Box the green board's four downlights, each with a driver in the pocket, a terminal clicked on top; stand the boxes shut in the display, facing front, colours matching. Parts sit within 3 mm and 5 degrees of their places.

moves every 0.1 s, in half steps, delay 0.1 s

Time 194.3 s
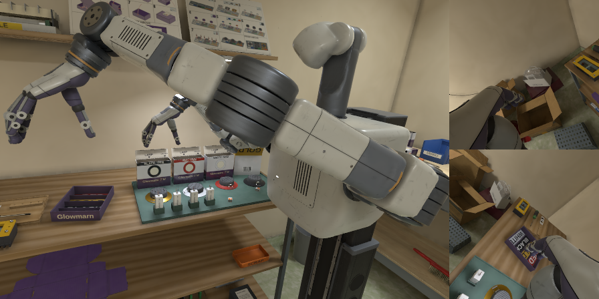C518 R448576481500600500409500459096t515488623i521606624m504606625r487607622l472604602e516582531 L421540372500600500591500541096t515512623i521394624m504394625r487393622l472396602e510514336

hold
L516500504
L539500509
L557500514
L561498514
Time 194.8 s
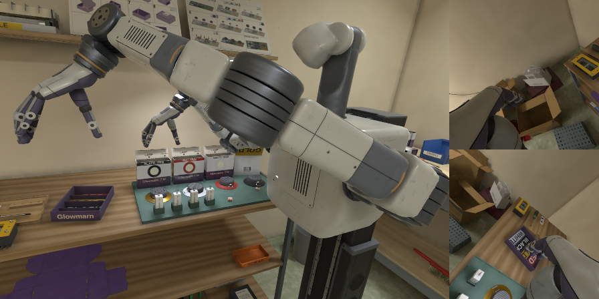C518 R447576482500600500409500459096t515488623i521606624m504606625r487607622l472604602e516582531 L425541374500600500591500541096t515512623i521394624m504394625r487393622l472396602e511514334

L547500511
L523500507
hold
hold
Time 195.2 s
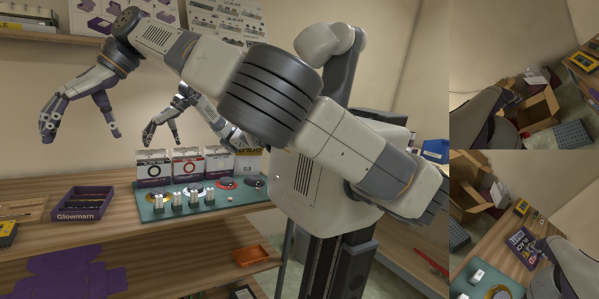C518 R448576481500600500409500459096t515488623i521606624m504606625r487607622l472604602e516582531 L433541375500600500591500541096t515512623i521394624m504394625r487393622l472396602e513512328

L500500500
hold
hold
R500502500e507496499 Le497494497
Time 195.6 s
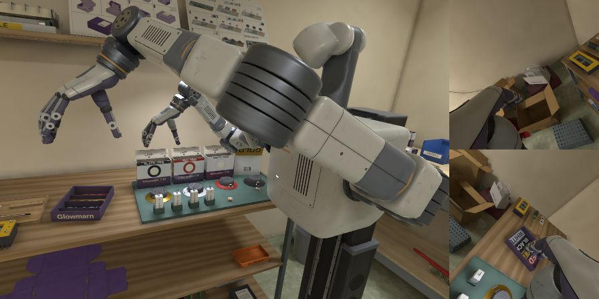C518 R448576481500600500409500459096t515488623i521606624m504606625r487607622l472604602e516582531 L433541375500600500591500541096t515512623i521394624m504394625r487393622l472396602e513512328

Re512494496 L498502499e497490492
Re517490496 Le496484490
Re519488495 Le496482490
Re522486494 Le496478490
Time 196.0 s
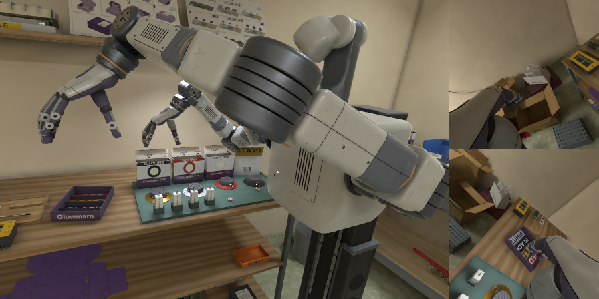C518 R447576482500600500409500459096t515488623i521606624m504606625r487607622l472604602e518581531 L433541375500600500591500541096t515512623i521394624m504394625r487393622l472396602e513510327

Re525484493 Le496476490
Re525480493 Le496476490
Re526478493 Le496476490
Re525478493 Le495476491
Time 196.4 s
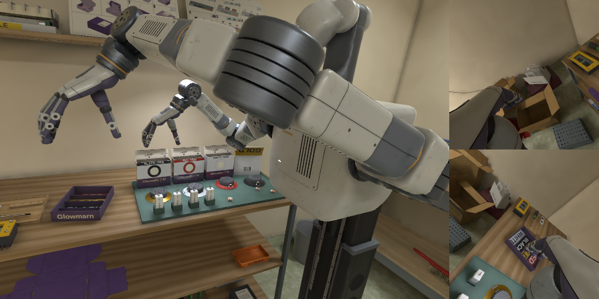C518 R447576481500600500409500459096t515488623i521606624m504606625r487607622l472604602e522578530 L433541375500600500591500541096t515512623i521394624m504394625r487393622l472396602e512505325

Re523480492 Le495476491
R500500500e520482493 L500500500e496478494
Re517482494 L500498500e496482494
Re513486494 Le497486497
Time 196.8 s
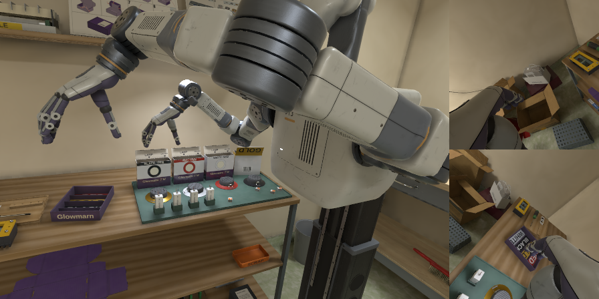C518 R447576481500600500409500459096t515488623i521606624m504606625r487607622l472604602e527573528 L433541375500600500591500541096t515512623i521394624m504394625r487393622l472396602e511501323

R500498500
hold
hold
hold
hold
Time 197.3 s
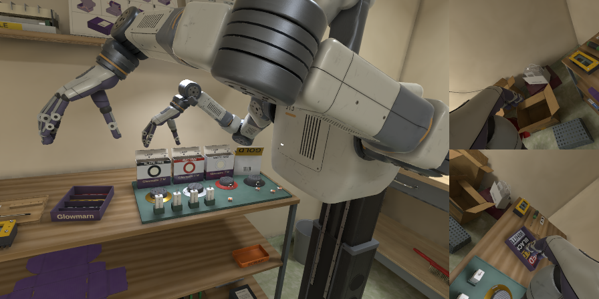C518 R447576481500600500409500459096t515488623i521606624m504606625r487607622l472604602e528572527 L433541375500600500591500541096t515512623i521394624m504394625r487393622l472396602e511499323

B500500497
B500500490
B500500480
B500499471
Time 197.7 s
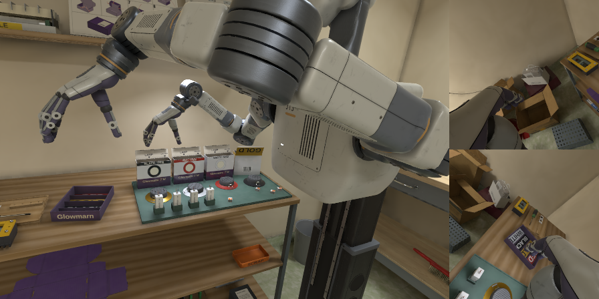C518 R449576484500600500408500460096t515488623i521606624m504606625r487607622l472604602e530572528 L432541378500600500592500540096t515512623i521394624m504394625r487393622l472396602e510499323

B500499462
B500499454
B500499447
B500499440
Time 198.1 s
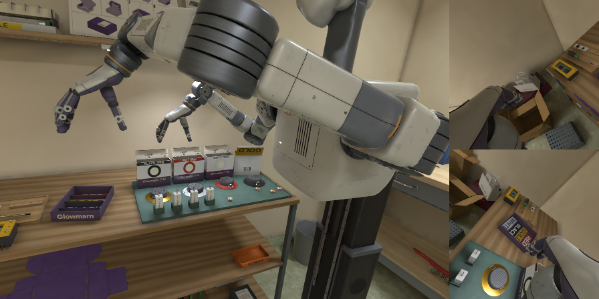C518 R458576499500600500404500471096t515488623i521606624m504606625r487607622l472604602e542572533 L429541396500600500596500528096t515512623i521394624m504394625r487393622l472396602e501499331

B500499434
B500499428
B501499423
B501498420
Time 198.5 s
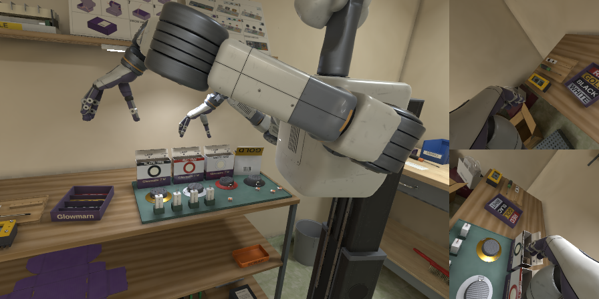C518 R478576521500600500400500491096t515488623i521606624m504606625r487607622l472604602e566572538 L429541426500600500600500509096t515512623i521394624m504394625r487393622l472396602e487499348

B500498417
B501498417
B501499416
B501499415
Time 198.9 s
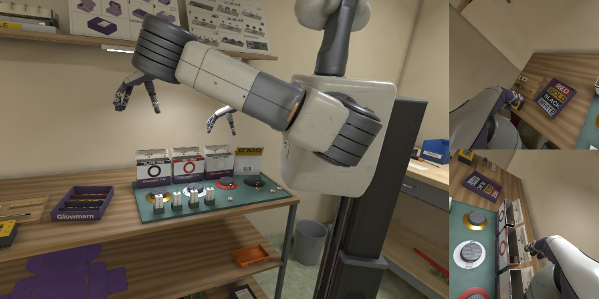C518 R506576543500600500401500515096t515488623i521606624m504606625r487607622l472604602e595572537 L436541462500600500599500485096t515512623i521394624m504394625r487393622l472396602e474499372

B501499418
B501498421
B501498423
B501499427
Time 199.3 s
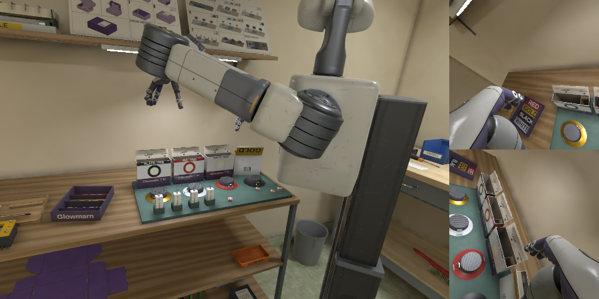C518 R539576557500600500408500539096t515488623i521606624m504606625r487607622l472604602e625572530 L452541495500600500592500461096t515512623i521394624m504394625r487393622l472396602e466499399

B501500434
B501500441
B500499447
B500499454
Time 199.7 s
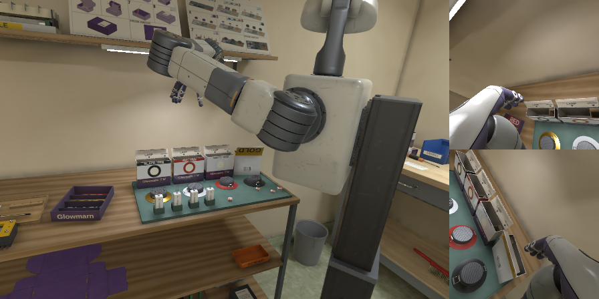C518 R567576562500600500417500555096t515488623i521606624m504606625r487607622l472604602e646572519 L469541518500600500583500445096t515512623i521394624m504394625r487393622l472396602e465499422

B501500462
B501500471
B500500479
B500500489
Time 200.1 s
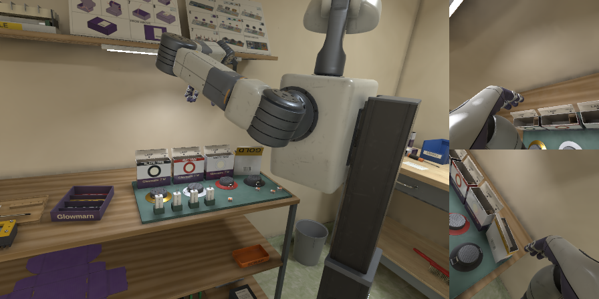C518 R583576562500600500423500564096t515488623i521606624m504606625r487607622l472604602e658572510 L481541529500600500577500436096t515512623i521394624m504394625r487393622l472396602e467499435

hold
hold
hold
hold
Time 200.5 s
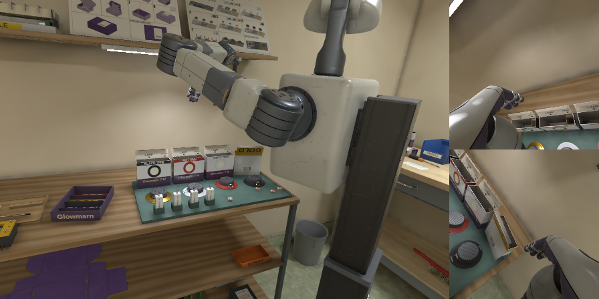C518 R584576562500600500424500565096t515488623i521606624m504606625r487607622l472604602e660572508 L482541530500600500576500435096t515512623i521394624m504394625r487393622l472396602e467499437

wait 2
Rr500499500
Ri501500500m501500500r500482501l500495503
Ri502500500r501452490l503467506
Ri502500500m502500500r502438461l507440489
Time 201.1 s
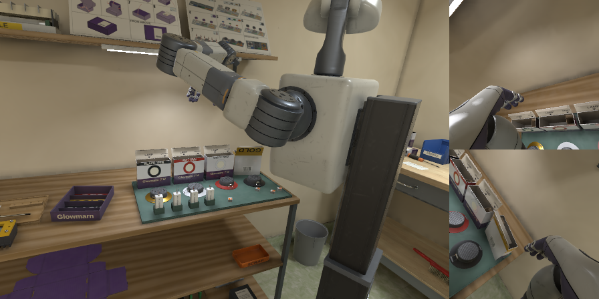C518 R584576562500600500424500565096t515488623i521606624m504606625r487601622l472603603e660572508 L482541530500600500576500435096t515512623i521394624m504394625r487393622l472396602e467499437

Rr502457450l507444460
Rr501484459l502472455
Rl501495470
Rr501500494
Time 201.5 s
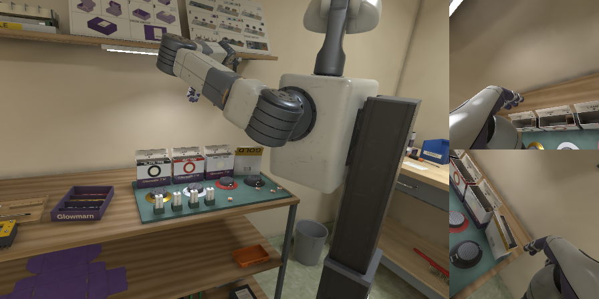C518 R584576562500600500424500565096t515488623i523606624m506606625r490540574l478538571e660572508 L482541530500600500576500435096t515512623i521394624m504394625r487393622l472396602e467499437

Rr501500498l501500496
Rr500500498 Li499500500m500505500r500501500
Li497500500m500529496r500518501l500505503
Li496500500m501553477r501547490l503533506
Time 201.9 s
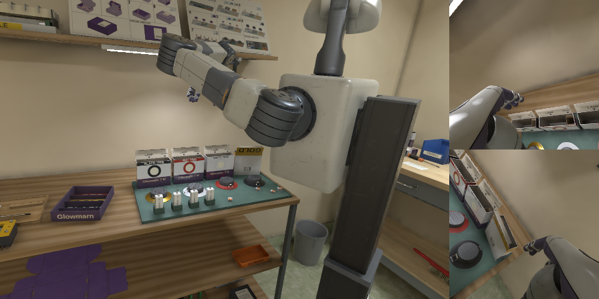C518 R584576562500600500424500565096t515488623i523606624m506606625r490540567l479539560e660572508 L482541530500600500576500435096t515512623i521394624m504395625r487393622l472396602e467499437

Li495500500m502552460r502562461l507560489
Lm502530456r502543450l507556460
Lr501516458l502528455
Lm500501489r501502481l501505473
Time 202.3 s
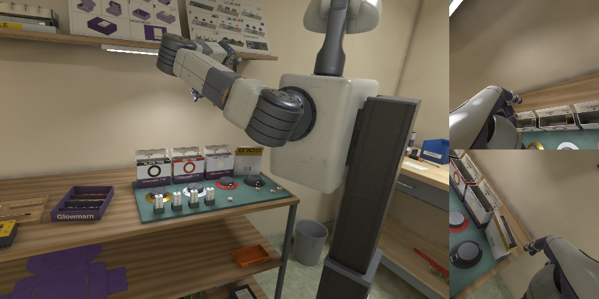C518 R584576562500600500424500565096t515488623i523606624m506606625r490540566l479539560e660572508 L482541530500600500576500435072t515512623i516395624m506455586r489458586l478457591e467499437

Lm500501497l501500492
Lr500500498l501500498
Lr500500499l501500498
Lr500500499
Ll500500498
L504502502502500496500
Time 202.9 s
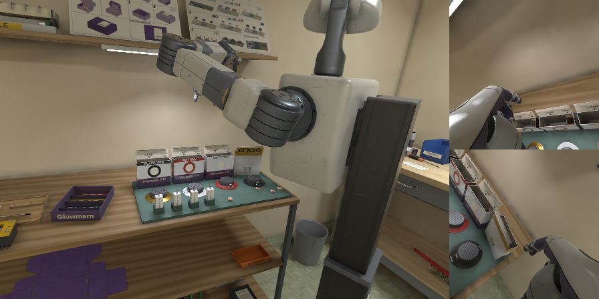C518 R584576562500600500424500565096t515488623i523606624m506606625r490540566l479539560e660572508 L482541530500600500576500435072t515512623i515395624m506457575r490460566l479462562e467499437

L510508502503498488500
L518514503504498480500l500499499e493510497
L528520505508496471500e491508494
L537522509509494463500e490512494
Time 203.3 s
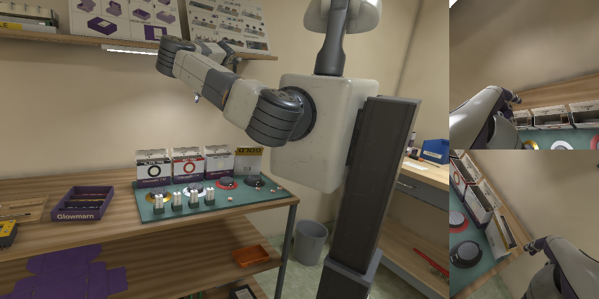C518 R584576562500600500424500565096t515488623i523606624m506606625r490540566l479539560e660572508 L484542530507600502577496436072t515512623i515395624m506457575r490460566l479461560e467500437

L546524508511490453500e484520491
L555520509511486442500e481524488
L561514510513482432500e478526485
L564504513512478423500e478530485
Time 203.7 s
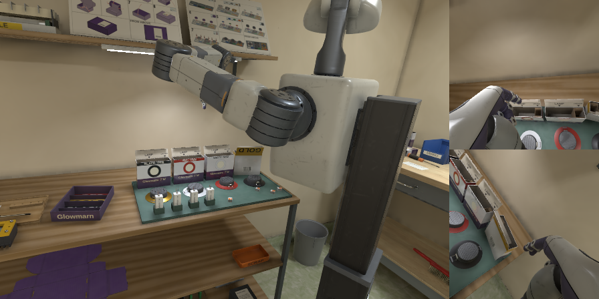C518 R584576562500600500424500565096t515488623i523606624m506606625r490540566l479539560e660572508 L494546532536593509576477440072t515512623i515395624m506457575r490460566l479461560e464503435

L564490513509472413500e475534481
L559478513508468406500e473540481
L552462517505462398500e473542476
L536450519499456392500e474544474
